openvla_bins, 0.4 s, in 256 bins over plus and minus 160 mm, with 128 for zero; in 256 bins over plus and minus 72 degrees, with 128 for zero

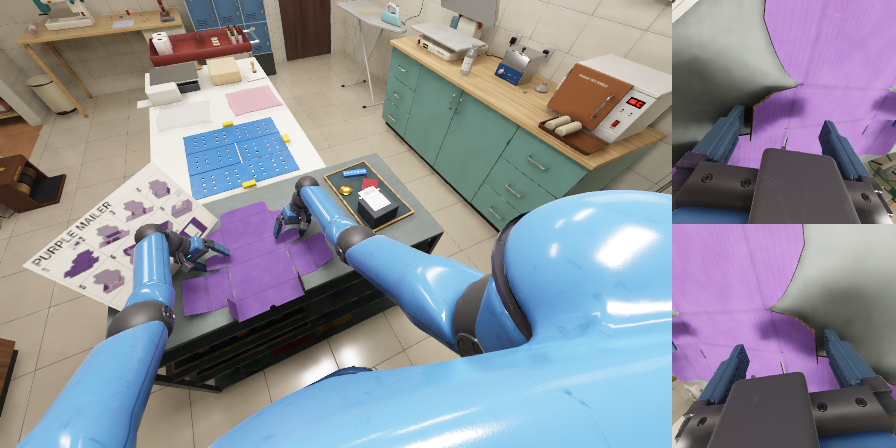R -178 34 948, -38 68 62, 82 -5 56, 94. L -427 127 880, 39 41 83, 82 -56 -11, 94. Base. Camera 817, 0 -60 -80

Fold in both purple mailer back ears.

121 120 112 128 128 128 145 153 113 127 129 128 128 146 128 128 128
